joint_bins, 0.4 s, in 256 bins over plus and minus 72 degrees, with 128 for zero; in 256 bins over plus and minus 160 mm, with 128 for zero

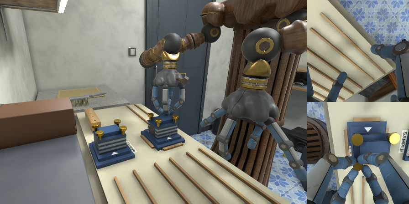R joints 20 66 -81 110 66 -100 127, 582 79 124, 8 9 -99, 73 -69 0, 18, tips 0 -19 178, 19 -6 177, 7 18 177, -18 7 177. L joints 77 95 -105 123 86 -74 50, 531 409 115, 0 0 -100, -100 -6 0, 88, tips 0 54 179, 146 0 158, 0 -54 179, -146 0 157. Torso joints 366. Camera 951 687 391, -42 -85 -31, -90 44 2

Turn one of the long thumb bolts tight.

128 124 131 128 125 125 149 3 128 128 128 129 133 129 123 129 128 128 122 127 128 128 128 128 128 128 128 115 128 128 128 128 128 128 128 128 128 128 128 128 128
